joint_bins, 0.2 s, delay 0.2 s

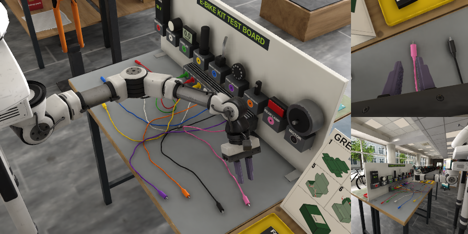R joints -10 87 84 78 -102 -70 33, 751 -401 74, -9 -50 -86, -99 16 1, 25. Torso joints 608. Base. Camera 141 -952 1036, 40 63 -67, 84 -54 0

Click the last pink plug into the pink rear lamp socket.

131 126 128 125 128 127 134 57 128 128 128 128
